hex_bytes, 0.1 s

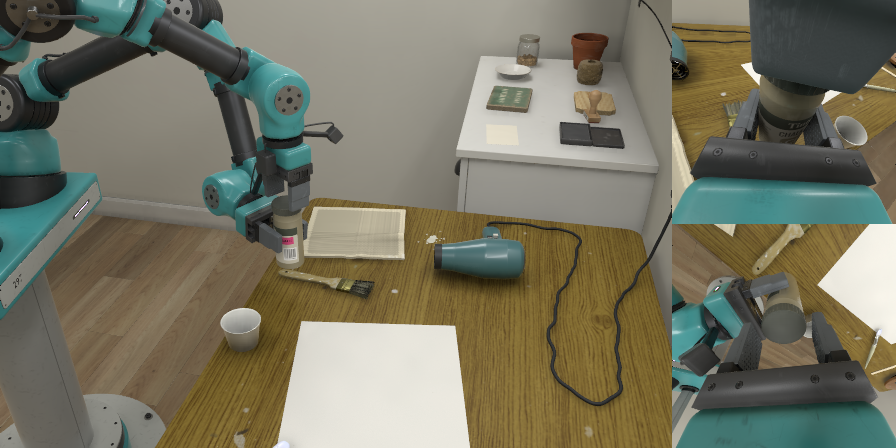R -103 541 1031, -1 100 0, 64 0 -77, 63. L -104 625 1030, 70 12 -70, -71 0 -70, 52. Camera 758, -1 51 86, 100 3 0

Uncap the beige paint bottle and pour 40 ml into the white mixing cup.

7FD80183A800800800537800800800800800800877
